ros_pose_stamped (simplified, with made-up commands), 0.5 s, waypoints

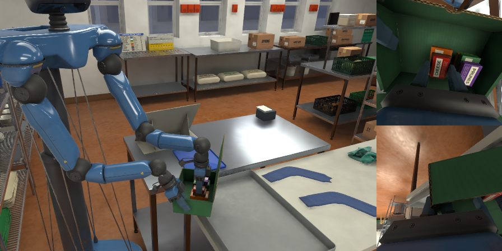R 588 34 88, 55 15 -82, -27 96 0, 14. L 594 162 103, 1 -3 -100, -26 96 -3, 45. Base. Camera 1000 -836 927, -39 82 -42, 90 43 2
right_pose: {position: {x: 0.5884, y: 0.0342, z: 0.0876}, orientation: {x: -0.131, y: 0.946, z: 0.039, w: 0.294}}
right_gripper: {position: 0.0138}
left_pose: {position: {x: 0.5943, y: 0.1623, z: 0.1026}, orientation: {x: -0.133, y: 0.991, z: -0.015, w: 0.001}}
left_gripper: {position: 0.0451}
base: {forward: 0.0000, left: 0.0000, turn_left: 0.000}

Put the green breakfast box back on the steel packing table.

right_pose: {position: {x: 0.5875, y: 0.0339, z: 0.0882}, orientation: {x: -0.128, y: 0.947, z: 0.044, w: 0.292}}
right_gripper: {position: 0.0084}
left_pose: {position: {x: 0.5801, y: 0.1763, z: 0.1517}, orientation: {x: -0.133, y: 0.991, z: -0.019, w: 0.001}}
base: {forward: 0.0002, left: -0.0001, turn_left: 0.000}
